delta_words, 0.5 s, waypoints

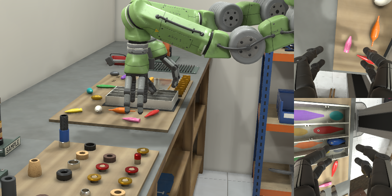R 63 382 1550, 34 93 -13, 92 -36 -18, 59, tips 18 -37 147, 18 38 147, -18 37 147, -18 -37 147. L -21 391 1368, 0 100 0, 10 0 99, 93, tips 18 55 147, 18 -54 147, -18 -54 147, -18 54 147. Base. Camera 1262, 1 26 96, 100 -3 0

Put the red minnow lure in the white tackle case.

R left 3 down 1 away 19 tipaway 1 cw 5 tipleft 1 close 9t500506500i500495500m500495500r500505500 L right 10 down 1 away 11 cw 4 tipright 1 open 1t500501500i500500500m500500500r500500500 B500500500
